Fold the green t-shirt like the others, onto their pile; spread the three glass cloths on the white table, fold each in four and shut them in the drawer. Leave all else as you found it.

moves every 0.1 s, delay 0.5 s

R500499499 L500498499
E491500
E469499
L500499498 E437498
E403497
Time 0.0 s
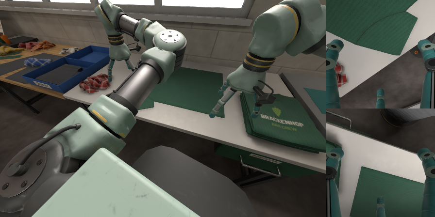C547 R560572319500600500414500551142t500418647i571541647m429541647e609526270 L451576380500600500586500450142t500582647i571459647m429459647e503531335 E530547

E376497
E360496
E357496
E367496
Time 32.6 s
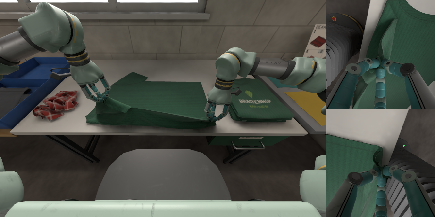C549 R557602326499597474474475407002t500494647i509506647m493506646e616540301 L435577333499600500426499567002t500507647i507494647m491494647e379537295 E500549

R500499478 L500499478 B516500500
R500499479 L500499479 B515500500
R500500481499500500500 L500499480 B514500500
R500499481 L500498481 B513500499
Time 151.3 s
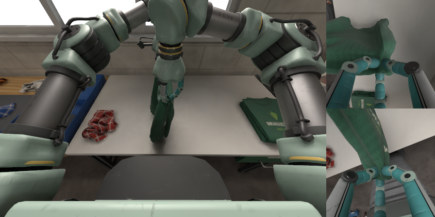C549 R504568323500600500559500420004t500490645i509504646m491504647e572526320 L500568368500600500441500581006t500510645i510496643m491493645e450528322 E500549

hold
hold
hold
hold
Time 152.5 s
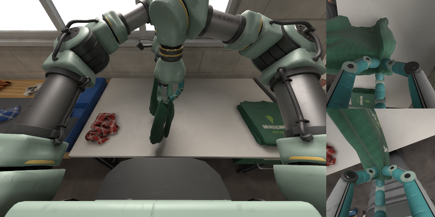C549 R505569323500600500562500422004t500490645i509504646m491504647e572527320 L499568368500600501438500578006t500510645i510496643m491493645e449529322 E500549

R513481511505481499500 L486481498505482499500
R512482511505482498500 L487481497505482499500
R512483511506482498500 L486482497505481499500
R512484512506482498500 L487483496506482498500
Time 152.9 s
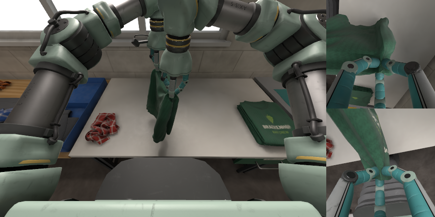C549 R509564326500600502576501435004t500490645i509504646m491503647e576522318 L495564369500600503424499565005t500510645i510496643m492493645e446525321 E500549

R511485512507482498500 L488485496507482498500
R511486513508483498500 L489487495508483497500
R510488513508483497500 L489488495508483497500
R509489513509483497500 L490489494508483497500
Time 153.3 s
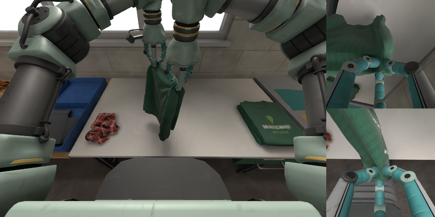C549 R514558330500600507588503452004t500490645i508505646m490503647e580517314 L491558369500600508412496548005t500510645i510496643m492492644e440520320 E500549

R508491513509483496500 L490491493508483497500
R508492513510484497500 L491492493509484496500
R508494513510484496500i463478462 L492495493510484495500
R507497513510485495500 L492497493510485495500
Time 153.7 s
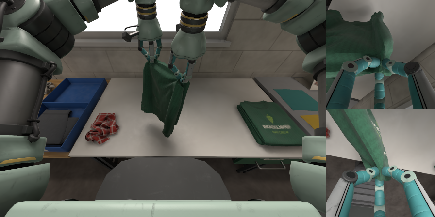C549 R517554335500599515596504471004t500490645i508505646m490503647e583512311 L487554369500599516405496529005t500510645i510497643m493492644e435516317 E500549

R506498514511485494500 L493498492510485495500
R506498514511485494500 L493498492511486495500
R506498514511486494500 L494499492511486494500
R505499514511486494500 L495499491511486494500
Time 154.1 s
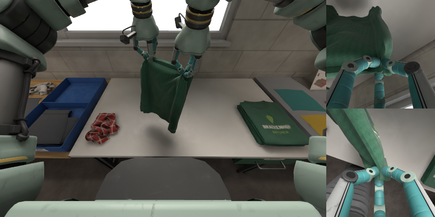C549 R520551340500597525599503490004t500490645i508505646m490502647e586509309 L484551368500597525401498511005t500510645i511497643m493492644e428512315 E500549

R504499514512486494500 L495498491511486493500
R504499513512486494500 L496498491512486493500
R503499513513487493500 L497499492512487493500
R502499513513488493500 L498499492513488492500
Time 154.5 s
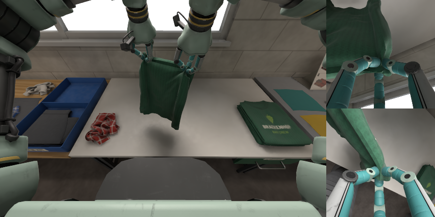C549 R523551346501593537600496508004t500490646i507505646m490502647e589508307 L482551366501592538400504492005t500510645i511497643m493492644e420510311 E500549

R502499513513488492500 L498499492513489492500
R502499513513489492500e504506502 L497499491513489492500
R501499513513489492500 L498500491513489492500
R501499513513489492500 L498499491513489492500
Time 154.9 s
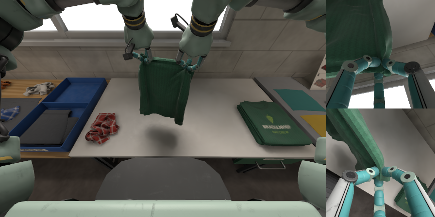C549 R524551351501588548597488521004t500490646i507505646m490502647e591509306 L480551364501587548403512479005t500510645i511498643m494492644e416509309 E500549

R501500511512490493500 L499499492511491492500
R501499508509492494500 L500499493509493494500
R500499504506495497500
hold
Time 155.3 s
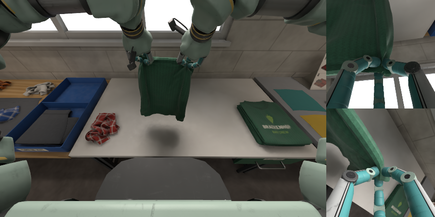C549 R525551356501580560592476531004t500490646i507505646m489501647e592509306 L480551362501580561408524470005t500510645i511498643m494491644e412508307 E500549

L500499498501499499500
hold
hold
hold
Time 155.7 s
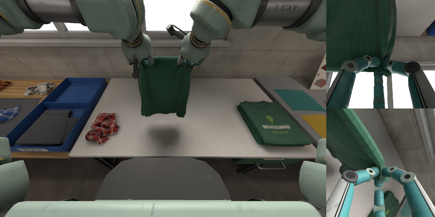C549 R525551360500572569586465537004t500490646i507505646m489501647e594510306 L479551361500572570413535464005t500510645i511498643m495491644e410507306 E500549

hold
hold
Lm530523468
Rt500531477
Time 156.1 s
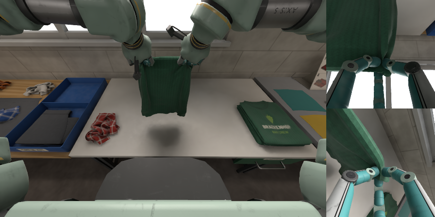C549 R525551361499571570586464537004t500490646i507505646m489501647e594511306 L479551361500571571414536464005t500510645i511498643m495491644e410507306 E500549

hold
hold
hold
hold
hold
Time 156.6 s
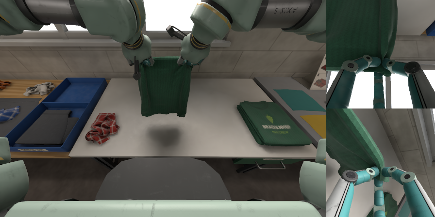C549 R525551361499571570586464537004t500490646i507505646m489501647e594511306 L479551361500571571414537464005t500510645i511498643m495491644e410507306 E500549

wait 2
B500499500
B499495500
B498489500
B497483500
B496477500
B496471500
B495466500
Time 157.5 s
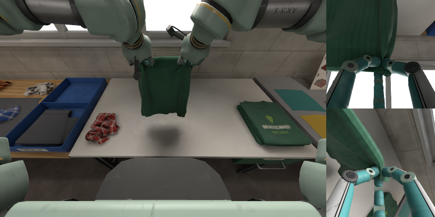C549 R525551361499571570586464537004t500490646i507505646m489501647e594511306 L479551361500571571414537464005t500510645i511498643m495491644e411507306 E500549

B494461500
B493457500
B492452500
B491448500
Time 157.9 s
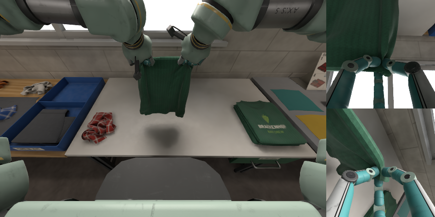C549 R525551361500571570586464537004t500489646i507505646m489501647e594511306 L480551360500571571414537464005t500510645i511498643m495491644e410507306 E500549

B491444500
B491440500
B490437500
B489435500
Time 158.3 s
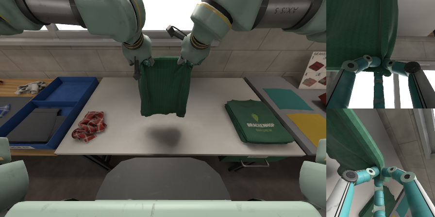C549 R525551361499571570586464537004t500489646i507505646m489501647e592511306 L479551360500571571414537464005t500510645i511498643m495491644e408507306 E500549

B489433500
B489432500
B489431500
B489430500
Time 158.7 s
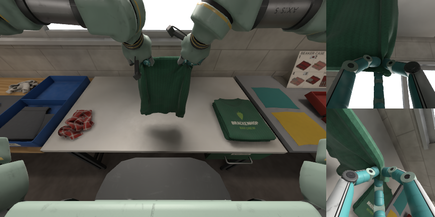C549 R525551361499571570586464537004t500490646i507505646m489501647e591511306 L480551361500571571414537464005t500510645i511498643m495491644e408507306 E500549

B489430500
B489431500
B489432500
B489434500
